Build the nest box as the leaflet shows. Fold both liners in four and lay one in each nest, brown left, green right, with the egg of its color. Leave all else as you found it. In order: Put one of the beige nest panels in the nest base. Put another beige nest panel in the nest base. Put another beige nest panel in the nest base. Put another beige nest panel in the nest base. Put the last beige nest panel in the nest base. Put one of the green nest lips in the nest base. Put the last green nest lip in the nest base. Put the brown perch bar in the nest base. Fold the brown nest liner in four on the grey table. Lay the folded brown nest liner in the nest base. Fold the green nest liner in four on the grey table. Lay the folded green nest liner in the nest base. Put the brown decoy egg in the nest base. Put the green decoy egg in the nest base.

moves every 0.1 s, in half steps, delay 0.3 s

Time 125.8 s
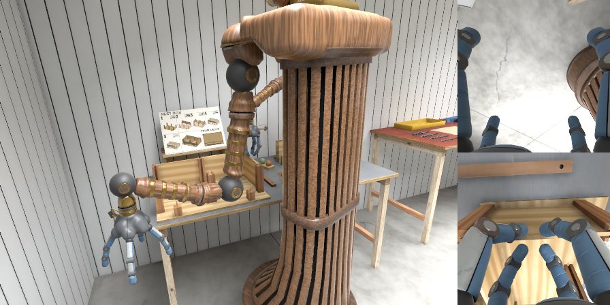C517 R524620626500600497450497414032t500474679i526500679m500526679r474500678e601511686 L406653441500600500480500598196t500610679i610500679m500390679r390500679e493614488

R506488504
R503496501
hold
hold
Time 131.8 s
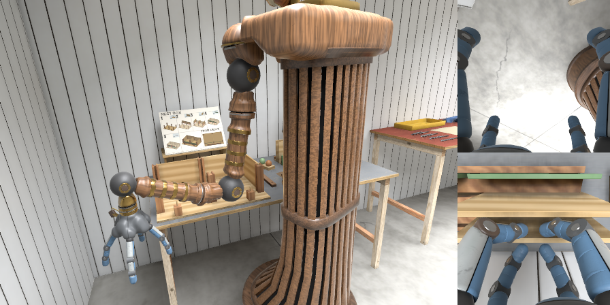C517 R611627725500600500411500546032t500474679i526500679m500526679r474500678e678506661 L406653441500600500480500598196t500610679i610500679m500390679r390500679e493614488

R500508496
R501506497
R501504497
hold
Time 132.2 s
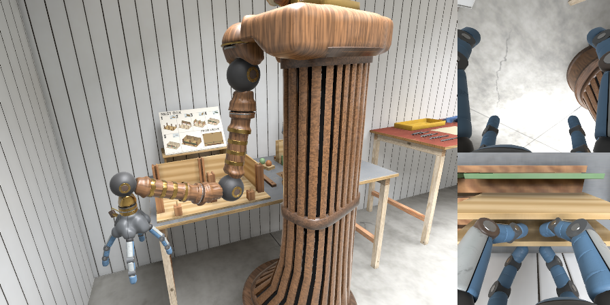C517 R611629725500600500411500546032t500474679i526500679m500526679r474500678e677507662 L406653441500600500480500598196t500610679i610500679m500390679r390500679e493614488

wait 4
R497498497
hold
R498496496
hold
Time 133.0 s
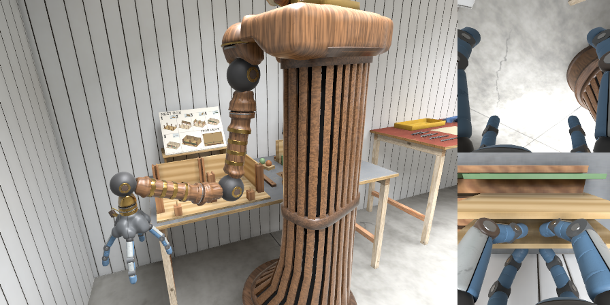C517 R611630725500600500411500546032t500474679i526500679m500526679r474500678e677508662 L406653441500600500480500598196t500610679i610500679m500390679r390500679e493614488

hold
Rt500503500i497500500m500496500r502500500
Rt500504500i495500500m500495500r504500500
Rt500504500i495500500m500495500
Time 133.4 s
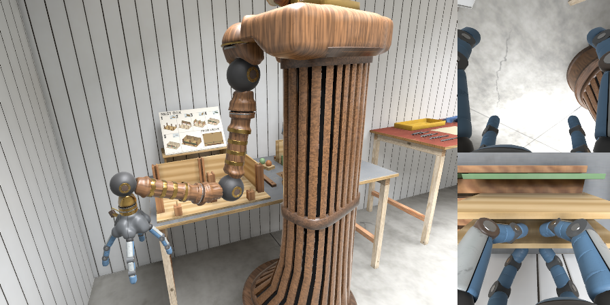C517 R611630725500600500411500546032t500474679i526500679m500526679r474500678e677508662 L406653441500600500480500598196t500610679i610500679m500390679r390500679e493614488

Rt500504501i495500500m500494500r504500501
Rt500504501i495500500m500494500r504500501
Rt500505500i494500500m500494500r505500500
Ri494501499m500498499r506500499
Rt500501499i499501499r507500499
